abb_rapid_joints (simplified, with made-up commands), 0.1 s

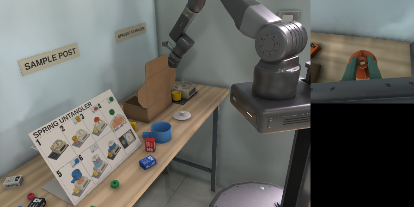R joints 66 63 72 68 26 83, 389 -570 845, 58 -31 -75, -46 -89 0, 22. Torso joints 530. Base. Camera 556 774 1321, -8 -89 -44, -99 12 -7
MoveAbsJ [65.7,63.3,71.8,67.9,25.8,83.4], v10, fine, tool0;
g_MoveTo 22.2;
Set_torso [530.1];
Set_base [0.0,0.0,0.0];

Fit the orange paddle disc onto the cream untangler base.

MoveAbsJ [67.5,57.3,81.3,76.1,22.3,77.3], v400, fine, tool0;
g_MoveTo 18.7;
